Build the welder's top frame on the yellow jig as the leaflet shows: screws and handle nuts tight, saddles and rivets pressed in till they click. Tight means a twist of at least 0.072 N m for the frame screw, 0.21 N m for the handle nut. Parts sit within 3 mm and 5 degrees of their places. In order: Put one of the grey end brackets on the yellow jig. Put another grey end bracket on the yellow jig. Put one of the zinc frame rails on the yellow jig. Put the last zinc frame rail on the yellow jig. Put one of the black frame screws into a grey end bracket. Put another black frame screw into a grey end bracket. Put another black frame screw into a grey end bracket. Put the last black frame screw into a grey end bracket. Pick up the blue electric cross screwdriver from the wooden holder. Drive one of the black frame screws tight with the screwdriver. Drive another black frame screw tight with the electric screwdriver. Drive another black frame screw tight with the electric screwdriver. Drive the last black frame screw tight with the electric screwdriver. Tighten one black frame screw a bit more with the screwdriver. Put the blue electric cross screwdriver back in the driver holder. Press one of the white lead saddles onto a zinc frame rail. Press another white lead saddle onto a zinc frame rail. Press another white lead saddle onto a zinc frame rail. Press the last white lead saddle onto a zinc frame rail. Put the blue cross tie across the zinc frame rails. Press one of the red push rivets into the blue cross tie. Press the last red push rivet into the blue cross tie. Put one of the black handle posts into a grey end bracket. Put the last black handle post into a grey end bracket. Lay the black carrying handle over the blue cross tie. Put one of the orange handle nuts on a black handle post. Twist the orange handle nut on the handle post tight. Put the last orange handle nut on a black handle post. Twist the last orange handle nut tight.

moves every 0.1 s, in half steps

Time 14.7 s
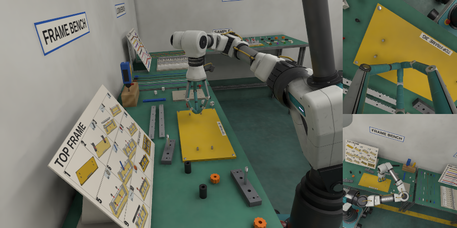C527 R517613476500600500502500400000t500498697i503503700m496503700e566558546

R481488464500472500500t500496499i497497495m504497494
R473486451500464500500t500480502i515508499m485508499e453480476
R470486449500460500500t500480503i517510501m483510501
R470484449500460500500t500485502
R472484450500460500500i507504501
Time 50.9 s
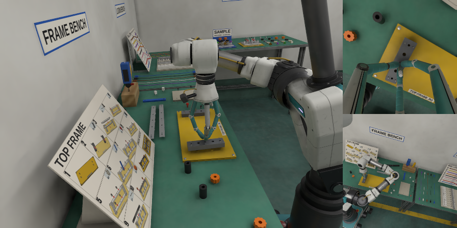C527 R518612424500600501501499600004t500492698i508504699m493504699e520556510

R499498502
hold
hold
R502498497500502500500
R501498496500506500500
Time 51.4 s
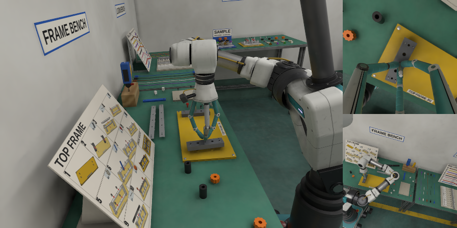C527 R518612424500600501499499600004t500492698i508504699m493504699e520555511

R501498496500506500500
R501496496500508500500
R501496496500506500500
R501498496500506500500
R501498496
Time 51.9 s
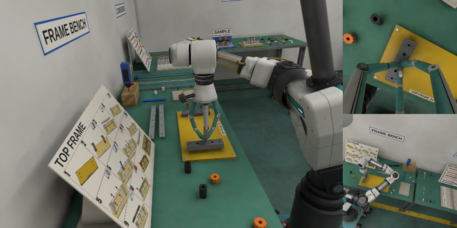C527 R517612424501600500504500600004t500492698i508504699m493504699e520555510

hold
hold
Rm510495495
R503496500
R503498500
R503500500
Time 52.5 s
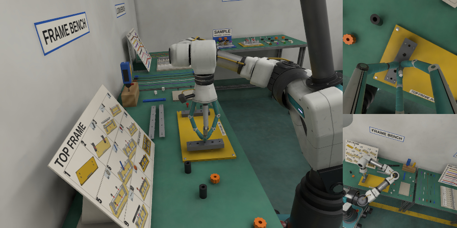C527 R517612424501600500505500600004t500492698i508504699m493504698e520555510

R501502498
hold
R501502498
R501504498
R501506498
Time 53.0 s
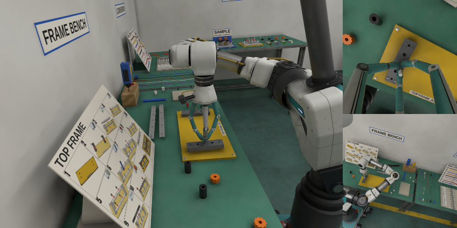C527 R517614424501600500505500600004t500492698i508504699m493504698e520556511

R502506497
R504506498
R504506498
hold
hold
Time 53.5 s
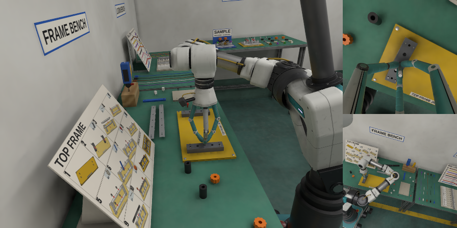C527 R517616424500600500505500600004t500492698i508504699m493504698e520557511

hold
R501498498t500503499i492497497m508497497
Rt500501500i497499499m503499499
Rt500499500i501500500m499500500
Rt500499500i501501500m499501500
Rt500498500i502501500m499501500
Rt500497500i502502500m498501500
Rt500494500i506504500m495503500
Rt500491500i509505500m492505500
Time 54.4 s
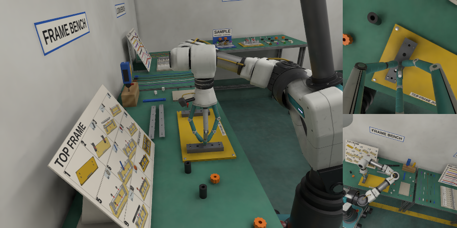C527 R517616424501600500505500600013t500487699i511507700m489506699e520557511

Rt500492501
Rm495503501
Ri501501500
Rt500499500
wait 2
R502484497t500495500i505503500m496503500
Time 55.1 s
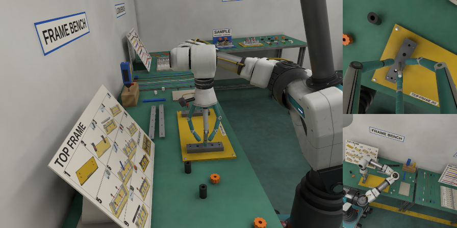C527 R517616424501600500505500600030t500479699i519511700m481510700e520557511

R502468497t500489500i509505500m491506500
R502446497t500486500i512507500m488507500
R501432498500502500500e510464500
R498432503500508500500
R494442513502514501500
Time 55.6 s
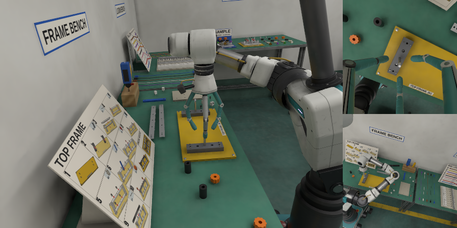C527 R517605424500600500506500600059t500464699i531518700m469518700e521551510

R486462527502526501500
R479478539500534500500
R476490547500542500500
R475492549500544500500
R476494547502544501500
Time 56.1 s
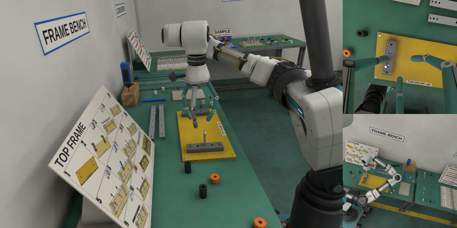C527 R513600433501600500532500595059t500464699i531518700m469518700e527550517

R476494547502542501500
R477494550502542501500
R477492550500544500500
R475492549500544500500e536502535
R475492546500544500500
